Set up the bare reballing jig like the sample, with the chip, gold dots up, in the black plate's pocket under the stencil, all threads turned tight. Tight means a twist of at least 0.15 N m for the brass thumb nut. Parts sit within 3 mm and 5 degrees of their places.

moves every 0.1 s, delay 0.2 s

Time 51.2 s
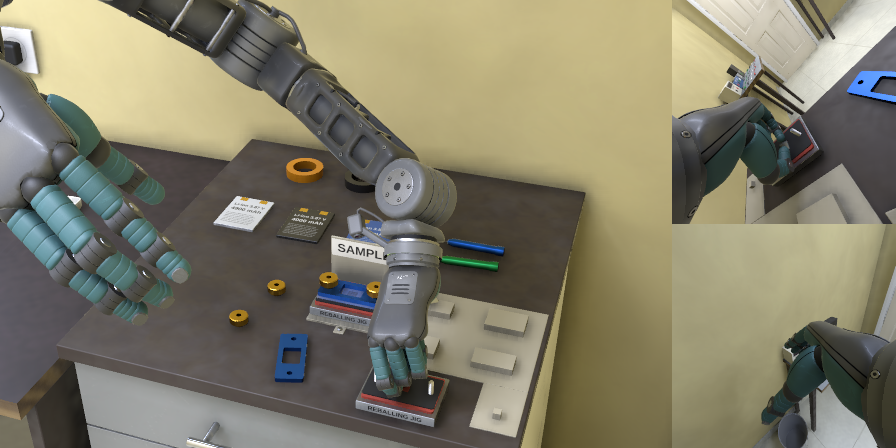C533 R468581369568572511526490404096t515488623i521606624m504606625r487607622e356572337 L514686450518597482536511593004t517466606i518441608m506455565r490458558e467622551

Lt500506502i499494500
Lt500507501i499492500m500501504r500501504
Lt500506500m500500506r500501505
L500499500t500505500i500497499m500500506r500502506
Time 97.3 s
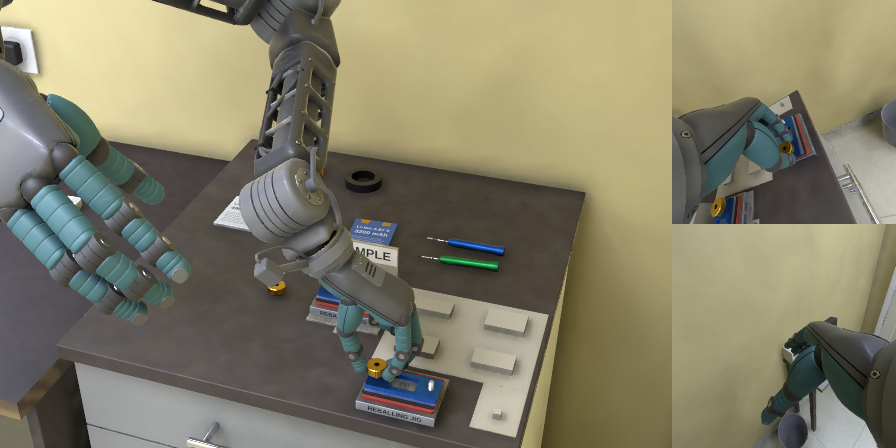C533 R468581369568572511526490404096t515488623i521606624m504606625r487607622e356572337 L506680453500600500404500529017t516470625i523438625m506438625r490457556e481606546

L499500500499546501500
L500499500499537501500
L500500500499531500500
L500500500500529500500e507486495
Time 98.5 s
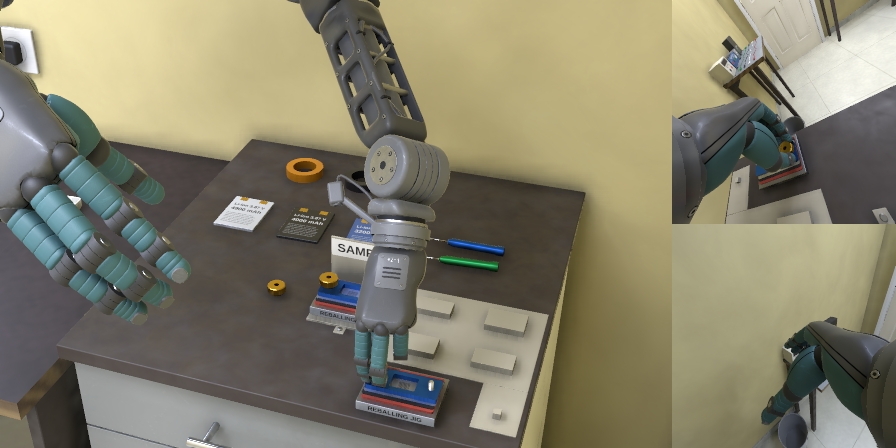C533 R468581369568572511526490404096t515488623i521606624m504606625r487607622e356572337 L506680453500600500525500597017t516470625i523438625m506438625r490457556e485591550

L500500499500553500500t499486496i500507497
L500499499501557500500e513510452
L500499499501558500500
L500499499501558500500
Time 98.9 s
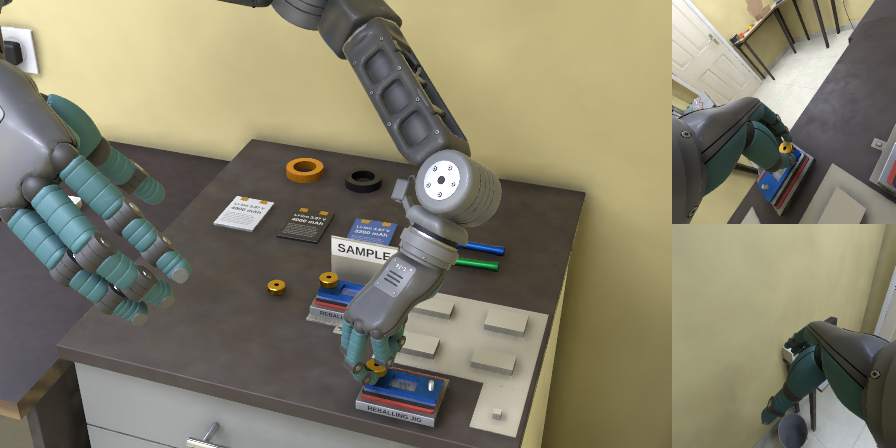C533 R468581369568572511526490404096t515488623i521606624m504606625r487607622e356572337 L506680453500600500581500559016t516470625i524439625m506438625r490457556e489596537

L500500499500558500500e506501453
L500500499500558499500
L501499499501556499500
L500499499501546499500
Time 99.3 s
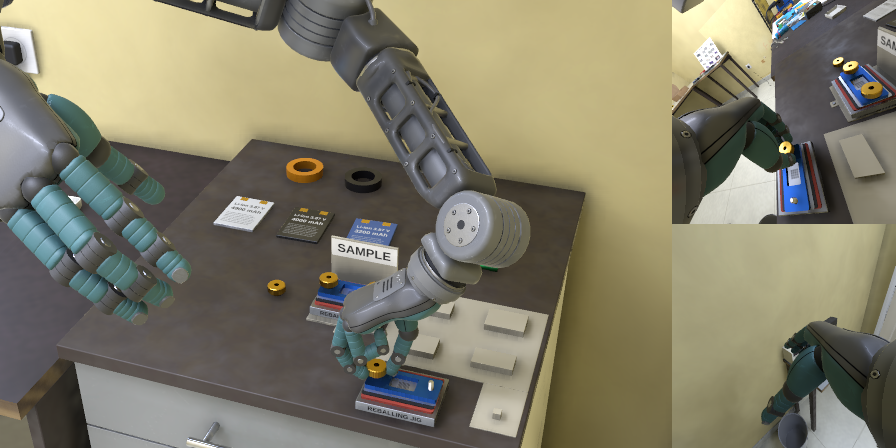C533 R468581369568572511526490404096t515488623i521606624m504606625r487607622e356572337 L506680453499600500598500482016t516470625i524439625m506439625r490457556e492598518

L500499499501534499500
L501499500500519499500
hold
hold
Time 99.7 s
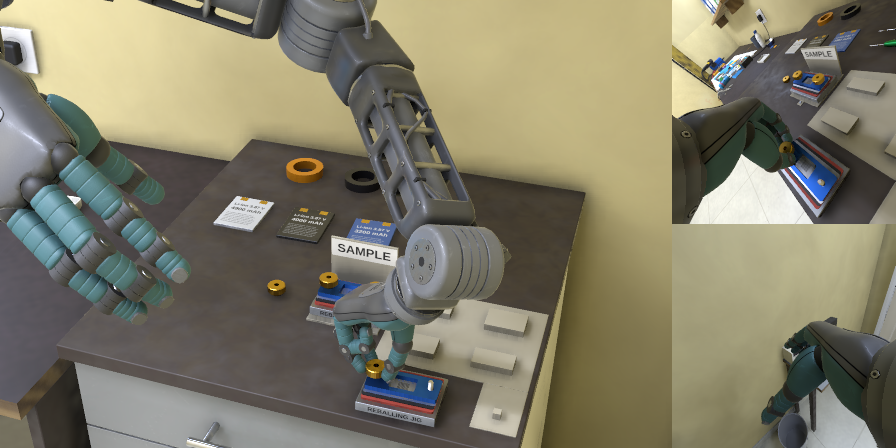C533 R468581369568572511526490404096t515488623i521606624m504606625r487607622e356572337 L506680453500600500572500430016t516470625i524439625m506439625r490457556e493597508

hold
Lt500493498i499503499m500504498
L501499500501497500500t501500500i500501500m500501500e500496500
L501498500501488500500t500502500i500498500m500498500e500497503
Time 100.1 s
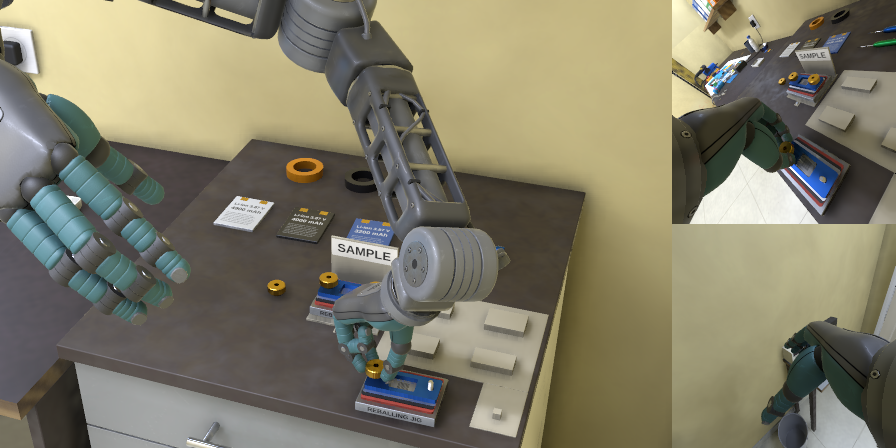C533 R468581369568572511526490404096t515488623i521606624m504606625r487607622e356573337 L506680453500600500570500429016t515470625i524439625m506438625r490457556e493597507

L501499500500476500500t500504500i500496500m500496500
L500500501500462500500i500496500
L500500501500450500500e499503529
L500500501500444500500i500499500m500498500r500501504
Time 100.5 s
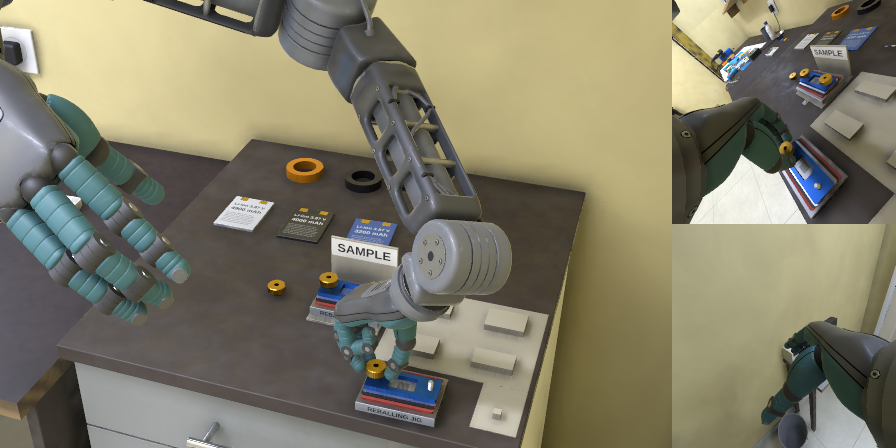C533 R468581369568572511526490404096t515488623i521606624m504606625r487607622e356572337 L506679452500600501581500441021t515472625i525437625m506436626r490457556e493597508

L500500501499443500500i499499500r500503506
L500501500499443500500t500499500r500503507e494496547
L500500500499443500500r500501506
L500500500500443500500r500500504
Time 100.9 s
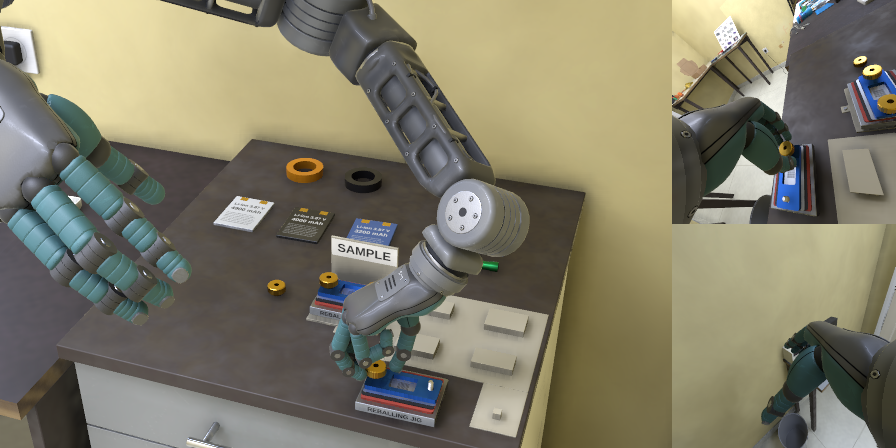C533 R468581369568572511526490404096t515488623i521606624m504606625r487607622e356573337 L506679453500600501598500521026t515475625i524434625m506433625r490459560e492598522

L499500500499444500500r500500503
L498500500499450500500i500499501e488486538
L499500500499456499500r500500501
L500500500500461499500
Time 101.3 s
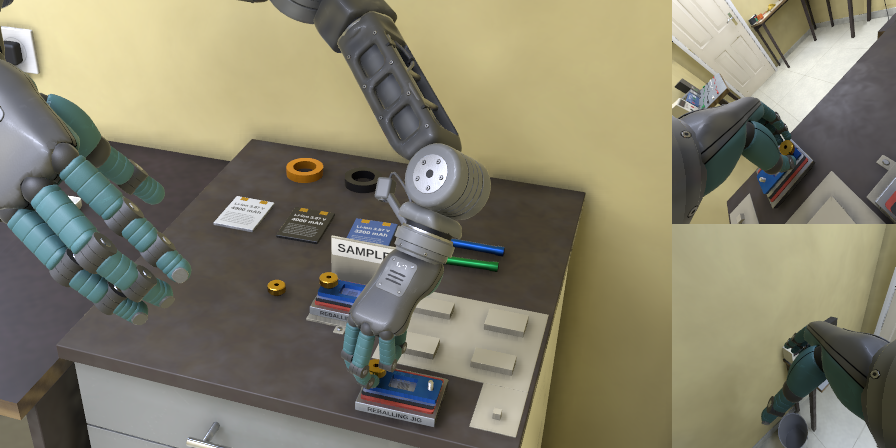C533 R468581369568572511526490404096t515488623i521606624m504606625r487607622e356572337 L506680453499600502561499579026t515474625i524433625m506433626r490460565e488595541

L499500500499466500500
L499499500499471500500
L499500499499473500500
L499500499500473500500
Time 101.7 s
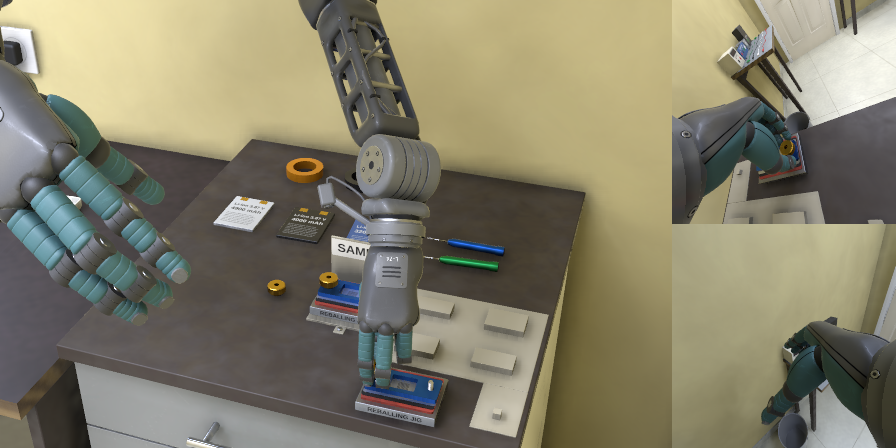C533 R468581369568572511526490404096t515488623i521606624m504606625r487607622e356572337 L506680453500600501508499600026t515474625i524432626m506433626r490460566e485590551

L499501500500473501500
L500500500500473500500
L501500500500472500500
L500499499500471500500
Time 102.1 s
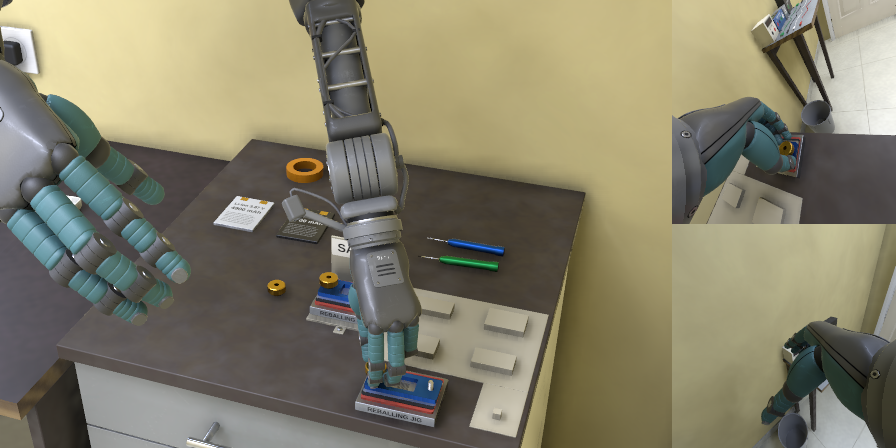C533 R468581369568572511526490404096t515488623i521606624m504606625r487607622e356572337 L506680453499600500467499594026t515474625i524432626m506433626r490460566e483589553

L500500499500465500500
L501500499499457499500
L501500499499450499500e505521479
L501499499500446499500
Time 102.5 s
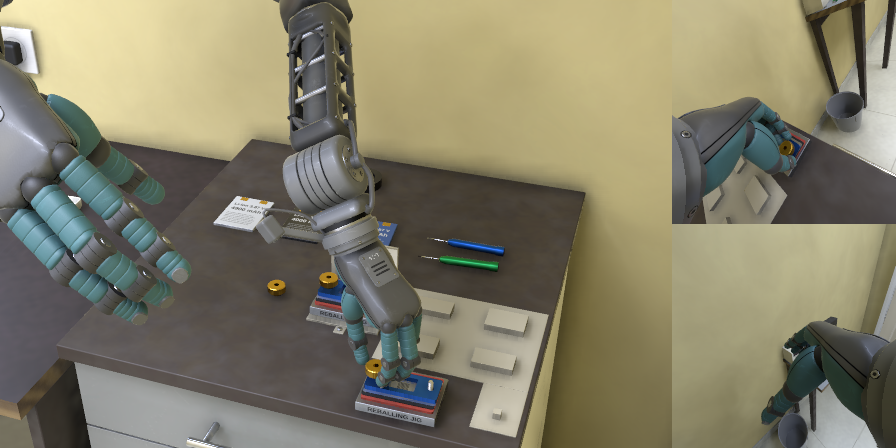C533 R468581369568572511526490404096t515488623i521606624m504606625r487607622e356572337 L506680453499600501429499570026t515474625i524432626m506433626r490460566e482593553

L501499499500443500500
L500500499500442500500
L499501500501442500500e503529454
L500500499501443500500
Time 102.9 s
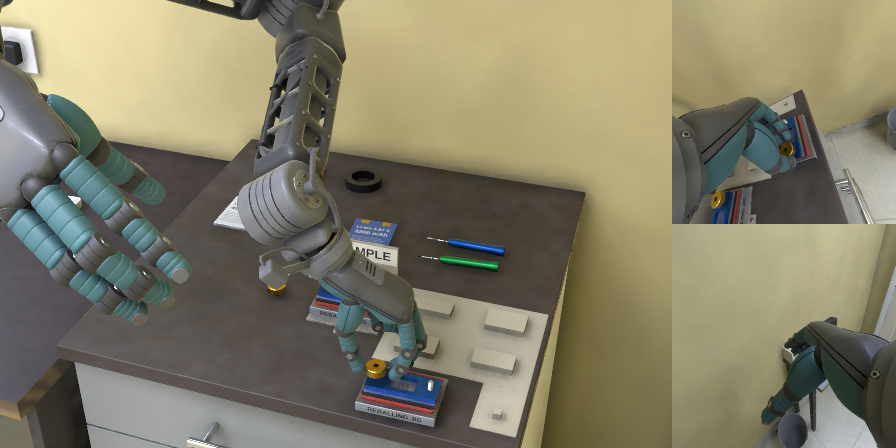C533 R468581369568572511526490404096t515488623i521606624m504606625r487607622e356572337 L506680452500600499400500501026t515474625i524432626m506433626r490460566e484603543

L500500500501449500500
L499501501501459501500
L499501502501474501500
L500500500501488500500
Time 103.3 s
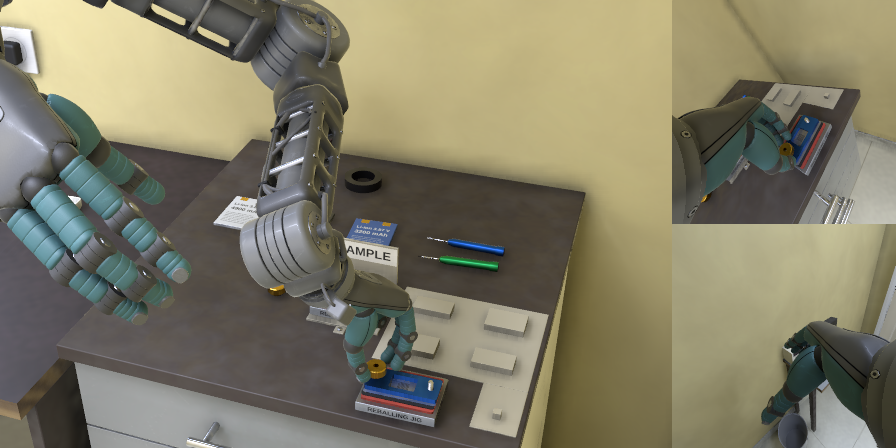C533 R468581369568572511526490404096t515488623i521606624m504606625r487607622e356572337 L506679452501600499426500433026t515474625i524432626m506433626r490460566e484614526

hold
hold
hold
L500500500
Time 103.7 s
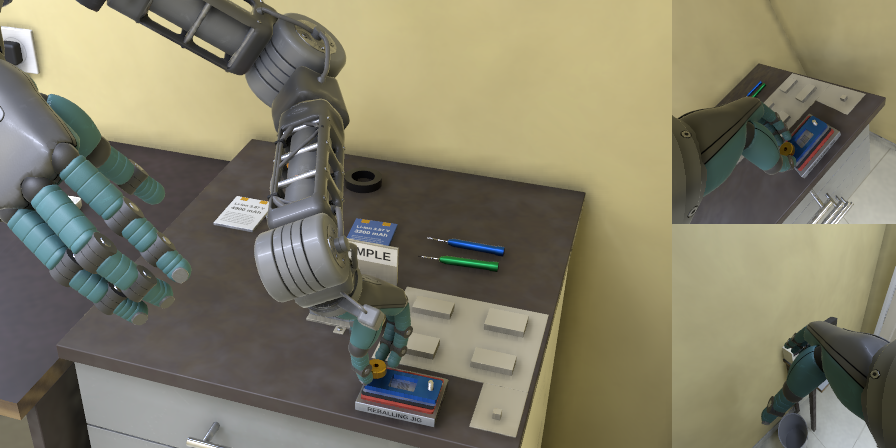C533 R468581369568572511526490404096t515488623i521606624m504606625r487607622e356572337 L506679452501600500439501421026t515474625i524432626m506433626r490460566e483618521

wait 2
Lt500494500i500507500m500506500
L500500499499500501500
L500500499499501501500t500494500i500507500m500506500
Lt500500499i500505499m500501499e503496500
L500500499500502500500t500493498m500503498
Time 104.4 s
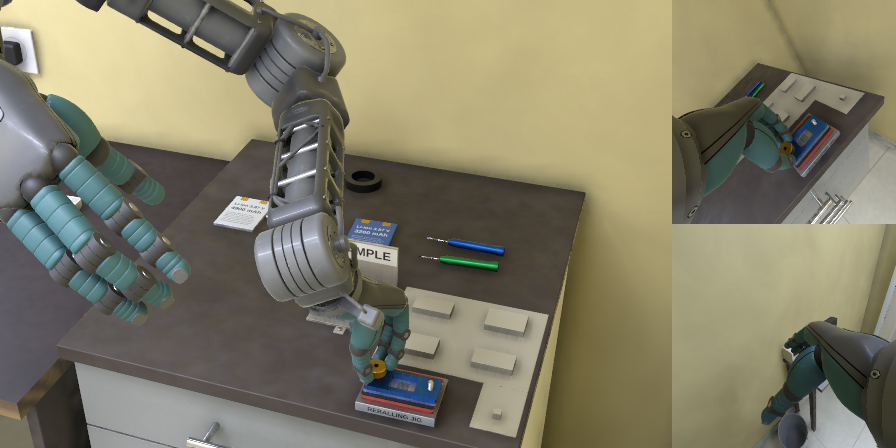C533 R468581369568572511526490404096t515488623i521606624m504606625r487607622e356572337 L506679452500600499438500421019t515471625i524437626m506437626r490460566e483618521

L500500499500504500500t501487496i499506497m500506497r500500497
L500500499500513500500t501485496i499506498
L500500499500524500500t501489497r500500497
L500500500500539500500r500500497
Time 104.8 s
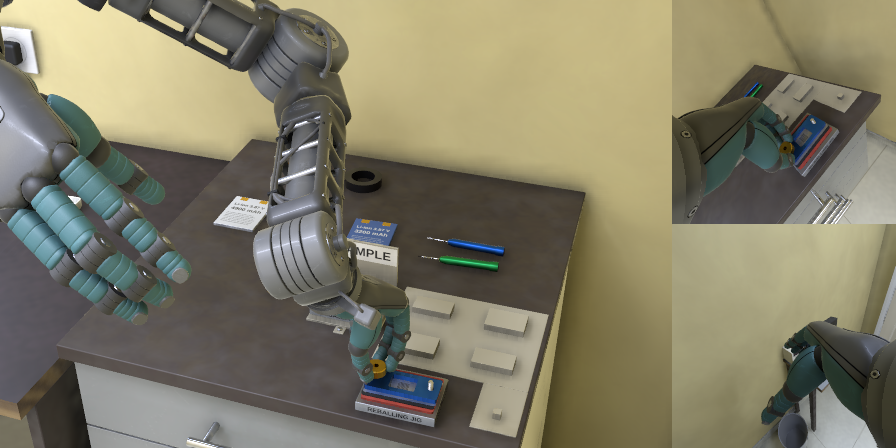C533 R468581369568572511526490404096t515488623i521606624m504606625r487607622e356572337 L506680452500600500434499424017t515469624i524439626m507437625r490460565e483616522

L500500500500551500500r500500497
L500500500500557500500e502471543
L500500500499558500500r500499497
L500500500499558500500t501487497
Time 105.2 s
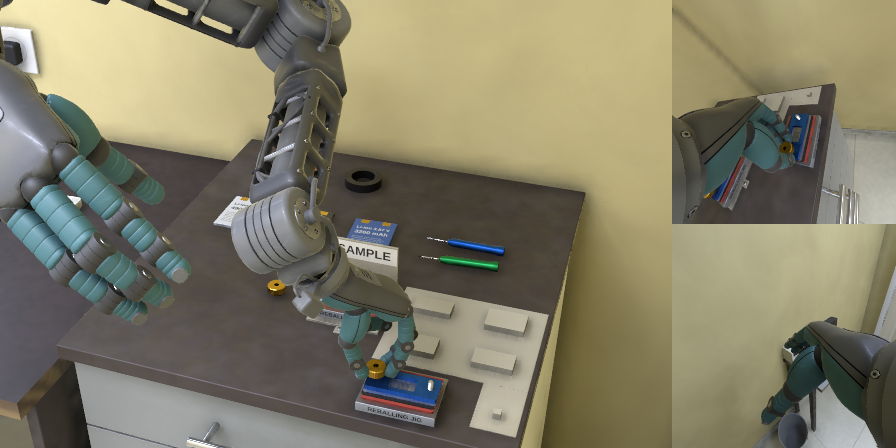C533 R468581369568572511526490404096t515488623i521606624m504606625r487607622e356572337 L506680452499600500404499474016t515470624i524439626m507437625r490460561e484611532

L499500500499557500500t502485496i498507498m499506498r500499497
L499500500499553500500m499507498
L499501500500549501500t502485495i498508497r500499498e498475517
L500501500500542501500
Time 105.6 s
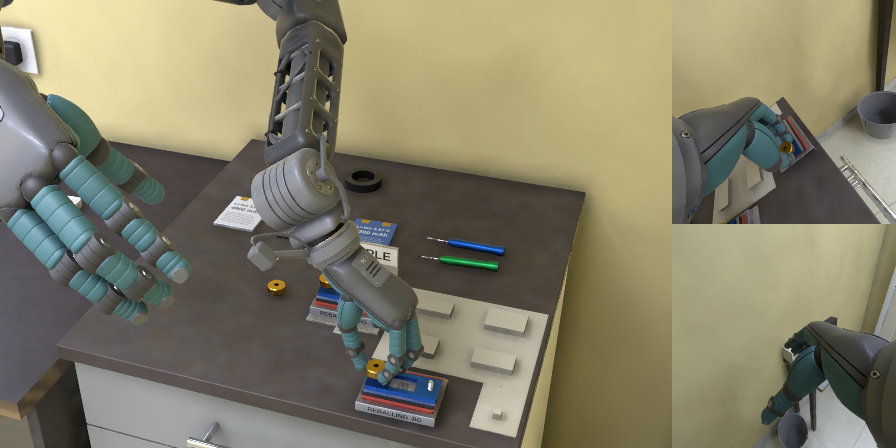C533 R468581369568572511526490404096t515488623i521606624m504606625r487607622e356572337 L506680452499600500414499552016t515469624i524439626m506438625r490459558e483599549

L500500500499534501500t501486496m500507497r500499499
L500500500499529500500
L500500500500527500500t500490497i499506498m500504498r500499499
L500500500500526500500
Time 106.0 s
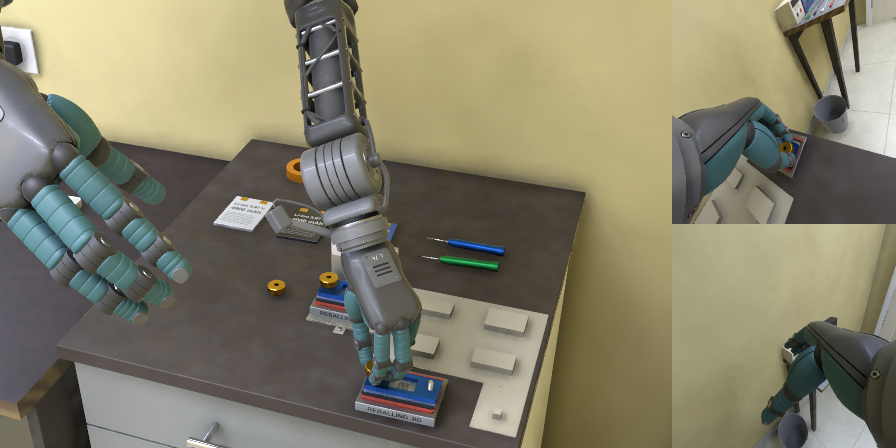C533 R468581369568572511526490404096t515488623i521606624m504606625r487607622e356572337 L506680452499600500455499589016t516469624i524439626m506438625r490458556e483591554

L500500500500526500500
L500500500500526500500t500489497
L501500500500526500500
L500500500500526500500e506503488
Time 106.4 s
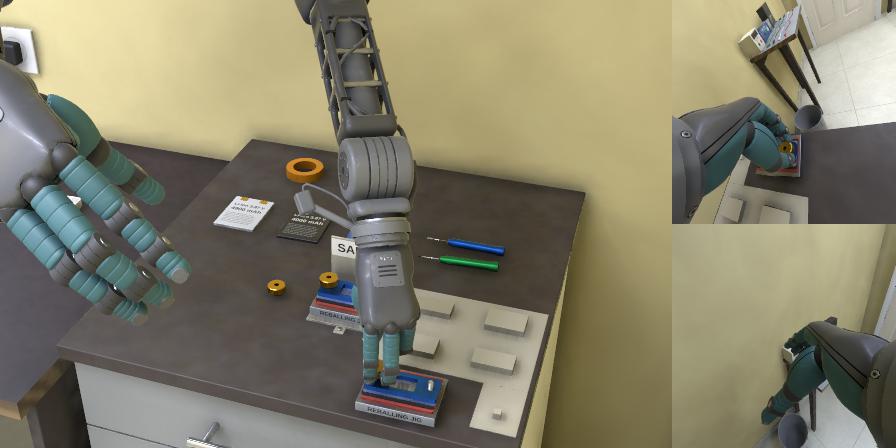C533 R468581369568572511526490404096t515488623i521606624m504606625r487607622e356572337 L506680452499600500490500599016t516470624i524439625m506438625r490457555e484588552

L500500500500531500500
L500500499500538500500t499487496i499507498m500505498
L500500499500544500500t499488497e510511473
L500500499500550500500t499486496
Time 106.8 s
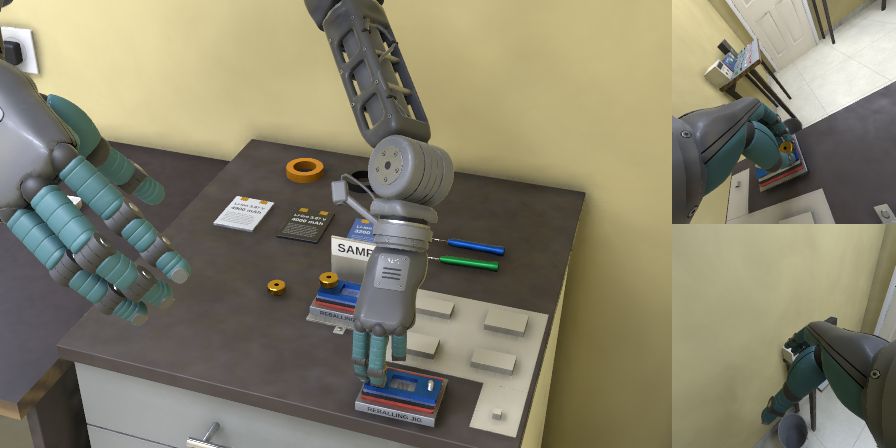C533 R468581369568572511526490404096t515488623i521606624m504606625r487607622e356572337 L506680453499600501530500595016t516470624i524439625m506438625r490457555e486589548

L500500499500555500500t500485496i499508498m500506498
L500500499500558501500e512510449
L500500499500558500500
L500500498500558500500
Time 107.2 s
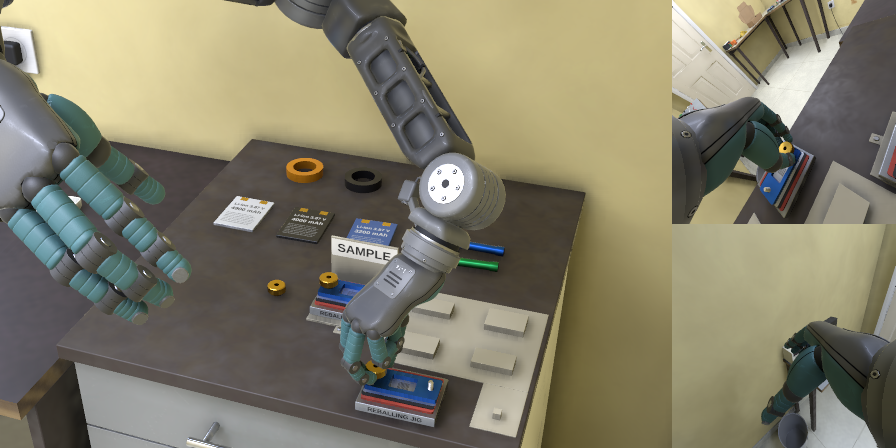C533 R468581369568572511526490404096t515488623i521606624m504606625r487607622e356572337 L506680453500600500585500553016t515469624i524439626m506438625r490457555e490594535

L499501499501559499500e505500452
L500500498501559499500
L500500499501557499500
L499500499501547500500
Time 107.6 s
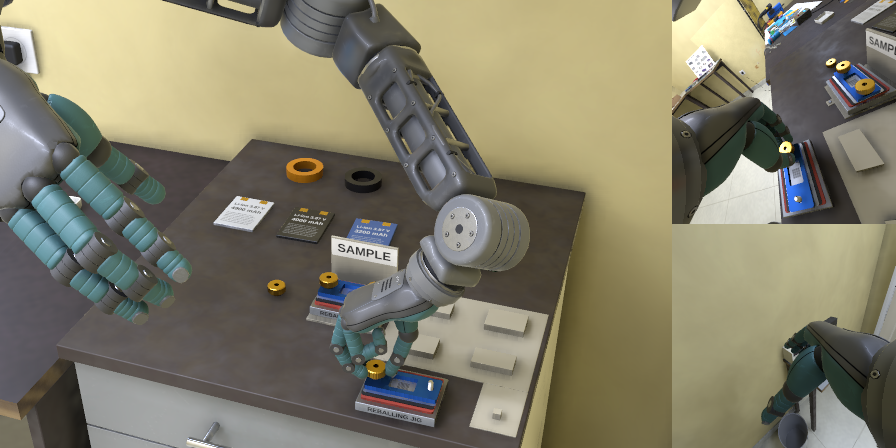C533 R468581369568572511526490404096t515488623i521606624m504606625r487607622e356572337 L506680453500600500597500474016t515469624i524439626m506438625r490457555e493596516

L499500499501535499500e501495484
L499500499500520499500
hold
hold
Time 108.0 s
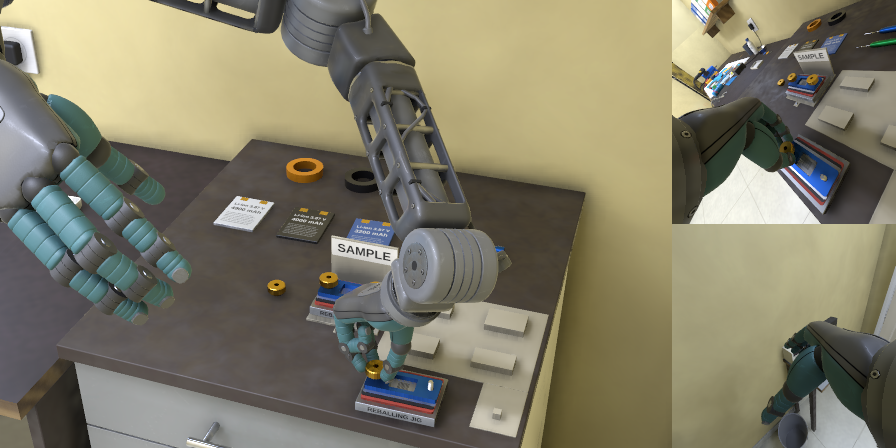C533 R468581369568572511526490404096t515488623i521606624m504606625r487607622e356572337 L506680452500600500565500424016t516469624i524439626m506438625r490457555e493595506

hold
Lt499493498i499504499m500503499
L499500500501497500500t500501500i500501500m500501500
L499500500501487500500t500502500i500498500m500498500
L500500500500476499500t500504500i500496500m500496500
L500501500500461499500t500504500i500493500m500494500r500501503
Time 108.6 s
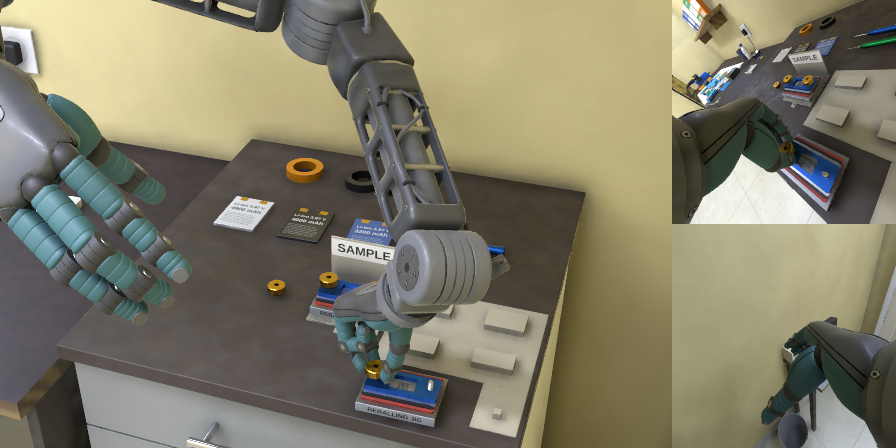C533 R468581369568572511526490404096t515488623i521606624m504606625r487607622e356572337 L506680452500600500564501423017t515470625i524438626m506438626r490457555e493594505

L500501501500449500500t500503500i499494499m500496500r500502506e500503525
L500501501500443500500t500501500i499497499r500503507
L501500501500442500500i499500500r500502506
L500500501500442500500t499499500i500501500r500501505e495496548
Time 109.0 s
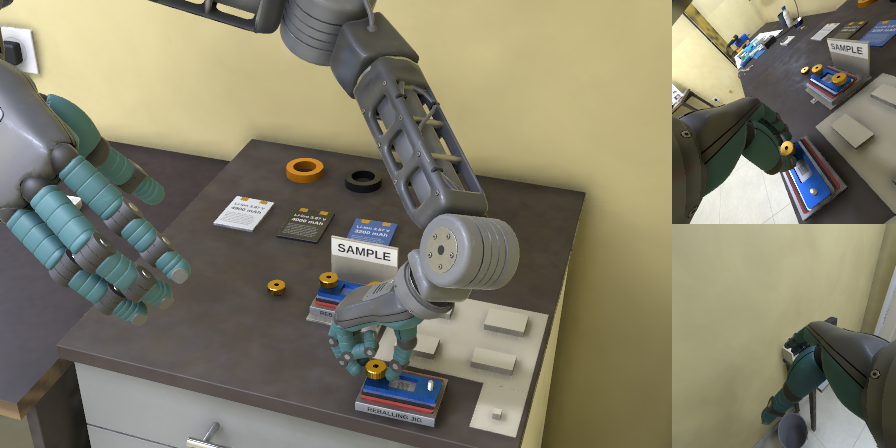C533 R468581369568572511526490404096t515488623i521606624m504606625r487607622e356572337 L506680452500600501593500464027t516474625i524432626m506433625r490458558e493596511

L500500501500442500500
L500500500499442500500
L500500500499443500500
L499500500499448500500e488486541
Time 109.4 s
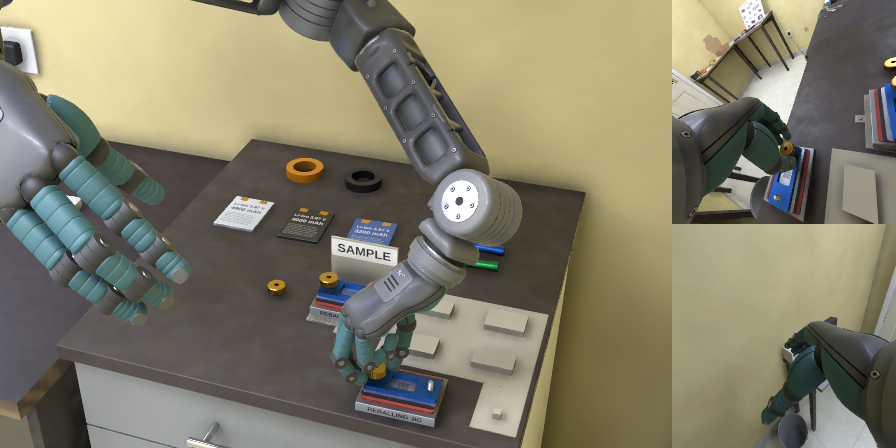C533 R468581369568572511526490404096t515488623i521606624m504606625r487607622e356572337 L506680452500600501590500543027t515474625i524432625m506432625r490460565e492595529

L500500500500453499500
L500500500500459499500
L499499500499467500500e495488515
L498500500499473500500
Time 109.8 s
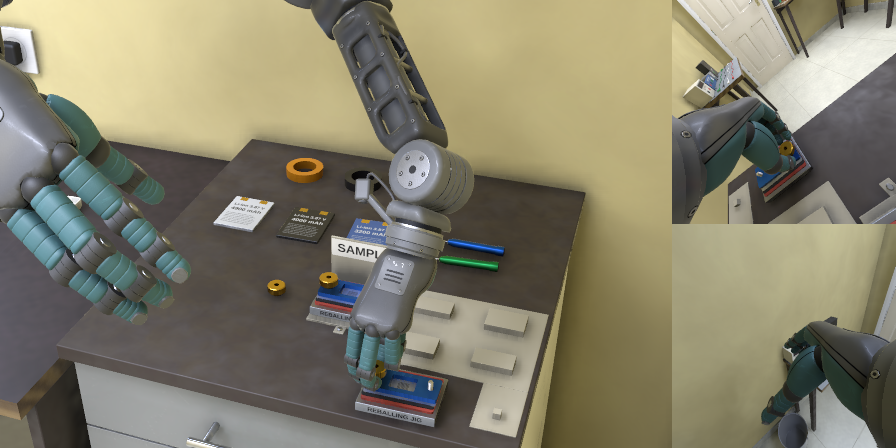C533 R468581369568572511526490404096t515488623i521606624m504606625r487607622e356572337 L506680452499600501537499593026t515474625i524432625m506432625r490460565e487590545

L500499499500476500500
L499500499500477500500
L499500500500476500500e498498504
L499501500500475500500
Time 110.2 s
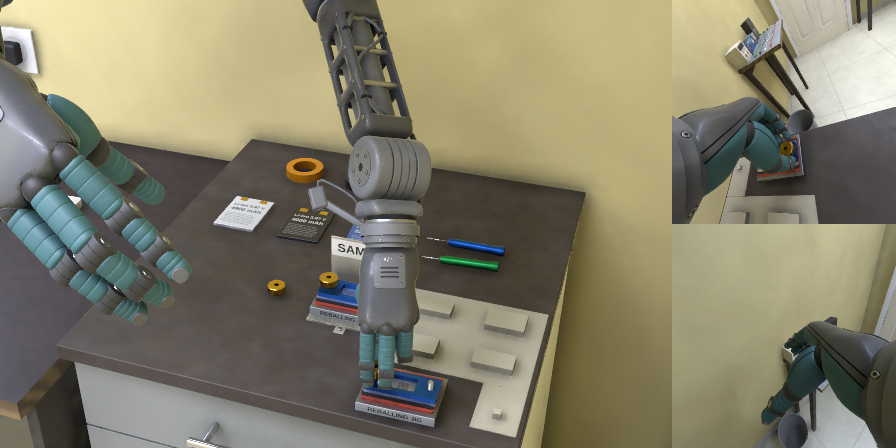C533 R468581369568572511526490404096t515488623i521606624m504606625r487607622e356572337 L506680452499600501496499600026t515474625i524432625m506432625r490460565e486586550

L500500500500475500500
L501500500500475500500
L501500500500474500500
L501500499500467500500
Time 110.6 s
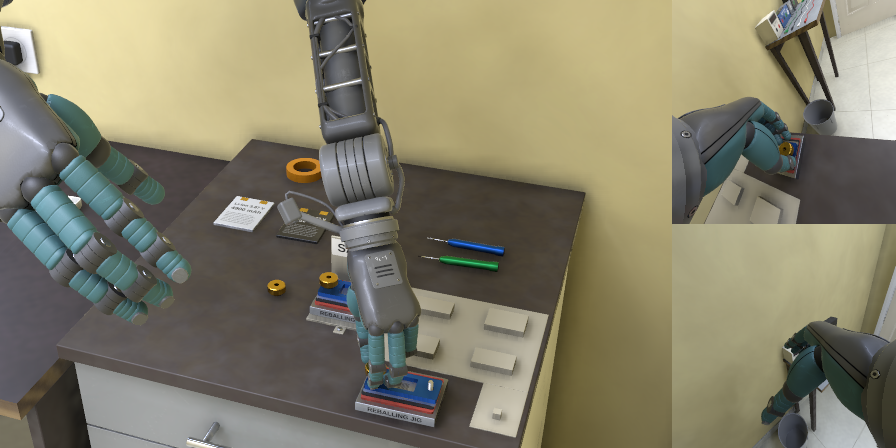C533 R468581369568572511526490404096t515488623i521606624m504606625r487607622e356572337 L505680452499600501463499593026t515474625i524432625m506432625r490460565e484587552

L500500499499458500500e503513489
L500499499499451499500
L501499499500446499500
L501499499500443500500e510524462
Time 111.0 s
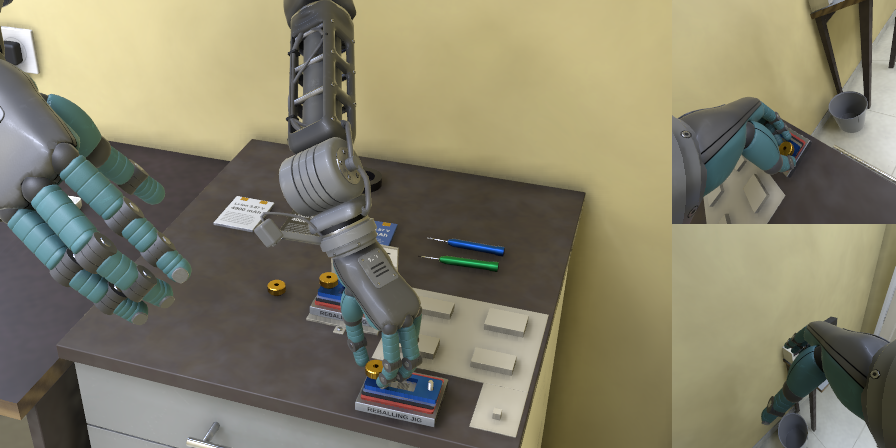C533 R468581369568572511526490404096t515488623i521606624m504606625r487607622e356572337 L506680452498600501431499573026t515474625i524432625m506432625r490460565e484591551

L500500499500442500500
L500500499501442500500
L499501500501441501500e502525454
L499501500501446501500
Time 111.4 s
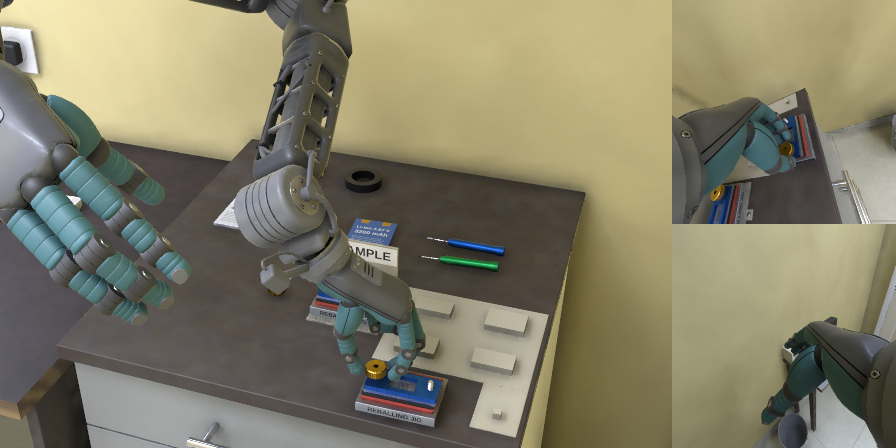C533 R468581369568572511526490404096t515488623i521606624m504606625r487607622e356573337 L506680452500600498400500495026t515474625i524432625m506432625r490460566e487600537

L500501500501457501500
L499501501501472501500
L499500501501487500500
hold
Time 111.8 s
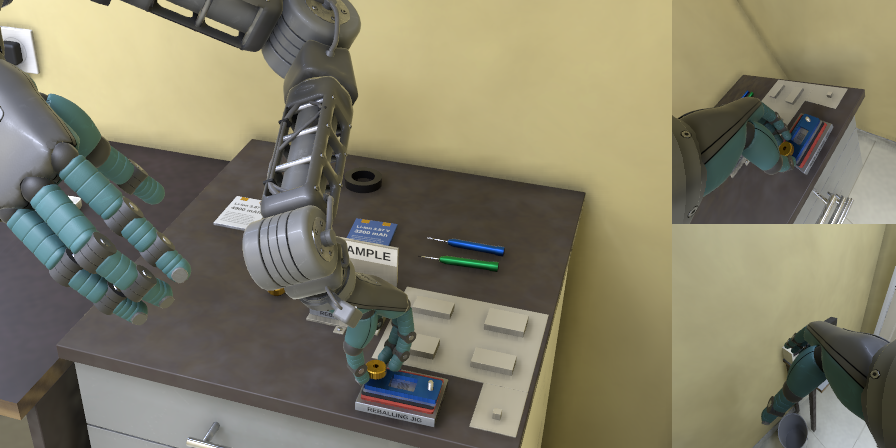C533 R468581369568572511525490404096t515488623i521606624m504606625r487607622e356572337 L506680452500600499425499434026t515474625i524432625m506432625r490460566e487609522

hold
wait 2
Lt500494500i500505500m500505500
L501500500
Lt500494500i500505500m500505500
